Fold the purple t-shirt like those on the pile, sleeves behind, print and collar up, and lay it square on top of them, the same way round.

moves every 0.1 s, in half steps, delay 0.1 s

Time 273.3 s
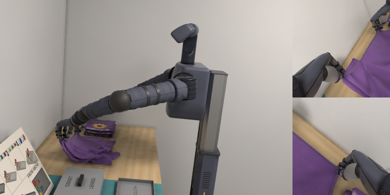C512 R407669755481598500402481498000t516539625i521553626m503547626r487547622l473549609e505598794 L408647664479597514580526446000t512462625i518450625m503450625r488453622l473451609e482573586

R492510500 L489508500501500501500
R494504500 L497504500501500501500
hold
hold
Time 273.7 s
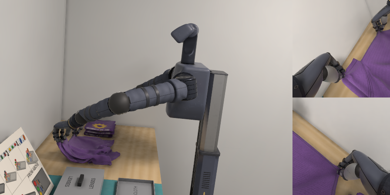C512 R404672755480598500402480498000t516540625i521553626m503547626r487547622l473549609e504600792 L405649665477596515580527446000t512462625i518450625m503450625r488453622l473451609e482576588

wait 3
Rt502521492
Rt501512495i499494497m501501499r499505500l498505501
Rt500497499i500507499m501509499r500512500l498512501
Rt499485499i500515499m500520500r499520500l499521500
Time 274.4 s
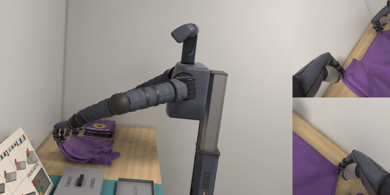C512 R404672755479598500402479498000t516540625i521553626m504548626r487548622l473550610e504600792 L405649664477596515580528446000t512462625i518450625m503450625r488453622l473451609e482576588

Rt499482500i500516499m500518500r500516500l500519500
Rt499484501i499513500m500514500r501508499l501511499
Rt500494501i500505500m500507500r501506500l501505499
Rm500503500
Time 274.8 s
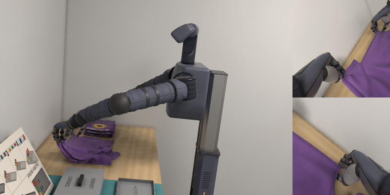C512 R404672755479598500402479498029t515524624i521570625m504567625r487567622l471571610e504600792 L405649664477596515580528446000t512462625i518450625m503450625r488453622l473451609e482576588

Rt500501500i500499500
Rr500501500
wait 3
R500492500
R500486500e497488506
